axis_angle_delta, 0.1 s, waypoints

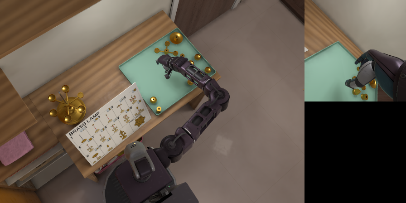R 485 -420 180, 0 0 -100, 99 16 0, 34, tips 12 7 104, 12 72 105, 5 36 62, -8 34 55, -18 32 50. Base. Camera -15 79 1688, 23 -22 -95, -54 -84 6

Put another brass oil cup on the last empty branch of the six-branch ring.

position: -2.7 -3.5 -2.3; rotation: 0.01 0.00 -1.00 10.0; gripper: 3.5; thumb: 0.0 0.0 0.0; index: 0.0 0.0 0.0; middle: 0.0 0.0 0.0; ring: 0.0 0.0 -0.1; little: 0.1 0.0 -0.1
base: 0.0 0.0 -0.1
